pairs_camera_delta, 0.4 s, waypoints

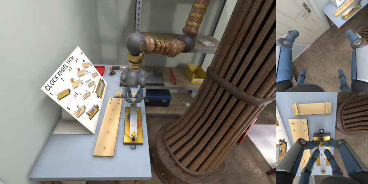R -22 30 728, -5 79 61, 70 47 -54, 29, tips 0 -25 179, 24 -1 179, 0 24 179, -25 0 179. L 317 15 0, -56 67 49, -8 -63 77, 195, tips 0 110 179, 110 0 179, 0 -110 179, -110 0 179. Camera 575, 6 -79 -61

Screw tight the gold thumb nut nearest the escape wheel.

R: position x=-1 y=+16 z=+13 rotation rx=+2.3 ry=-33.9 rz=-26.6 grip=+1 thumb thumb_x=+0 thumb_y=+0 thumb_z=+0 index index_x=+0 index_y=+0 index_z=+0 middle middle_x=+0 middle_y=+1 middle_z=+0 ring ring_x=+0 ring_y=+0 ring_z=+0 | L: position x=+0 y=+0 z=+0 rotation rx=-0.1 ry=+0.0 rz=+0.0
